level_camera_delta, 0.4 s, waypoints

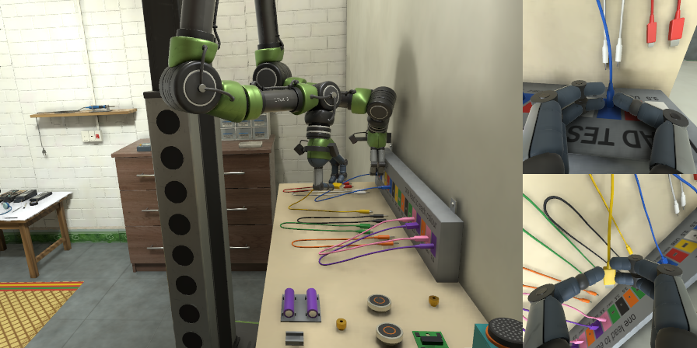R 176 328 1007, 34 92 21, 59 -38 71, 8, tips 0 -15 128, 12 8 130, -12 12 130. L 340 365 1224, -4 100 -7, 15 7 99, 9, tips 0 13 127, 12 -14 131, -12 -14 131. Base. Camera 1225, -1 27 96, 100 5 0

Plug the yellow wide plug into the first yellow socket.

R499498499500500500492t500505498i500496498m500495498 L488474496500501501499t500500501i500501500m500499500 B500500500
